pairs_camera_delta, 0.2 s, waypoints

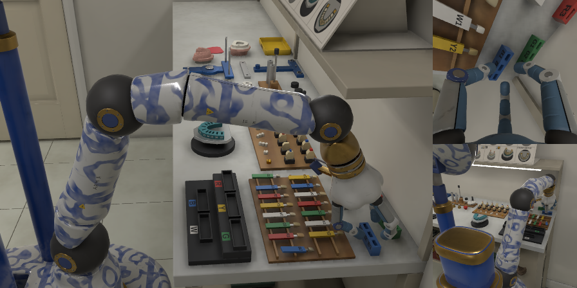R 282 150 829, 44 75 50, 89 -42 -17, 34, tips 0 -25 146, 22 13 147, -21 13 147. Base. Camera 596, 0 -86 -52

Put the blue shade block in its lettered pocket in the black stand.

position x=+0 y=+7 z=+5 rotation rx=-0.5 ry=-2.1 rz=+3.4 grip=+1 index index_x=+0 index_y=+0 index_z=+0 middle middle_x=+0 middle_y=+0 middle_z=+0
